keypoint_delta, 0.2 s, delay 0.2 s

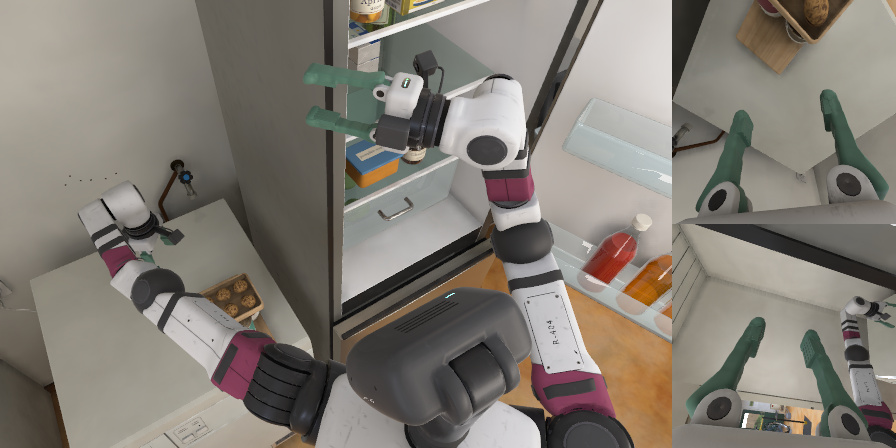R -20 355 471, -95 0 32, 0 100 0, 47. L -407 916 603, 8 100 0, -6 0 -100, 85. Camera 1145, 0 79 61, 100 0 0

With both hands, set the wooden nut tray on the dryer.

R499540500 L500541500
